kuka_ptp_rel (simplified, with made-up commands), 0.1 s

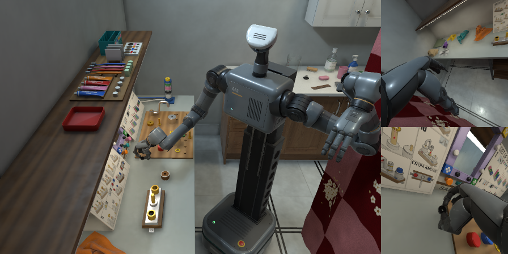R joints -5 25 -11 103 -13 -92 91, 457 -420 62, 1 0 -100, 20 -98 0, 8, tips 17 29 107, 25 63 109, 6 44 68, -13 41 61. L joints -24 67 89 135 107 -114 23, 266 441 545, 0 0 -100, -100 0 0, 96, tips 17 13 122, 29 -106 123, 6 -107 125, -18 -107 121. Torso joints 776. Base. Camera 1124 593 1158, -58 -56 -60, -69 72 0

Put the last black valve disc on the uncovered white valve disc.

R: PTP_REL {A1 0.18, A2 0.64, A3 -1.43, A4 0.79, A5 0.33, A6 1.13, A7 -1.86}
R: GRIP(4.8)
L: PTP_REL {A1 -0.01, A2 -0.03, A3 -0.06, A4 0.01, A5 -0.05, A6 0.04, A7 -0.03}
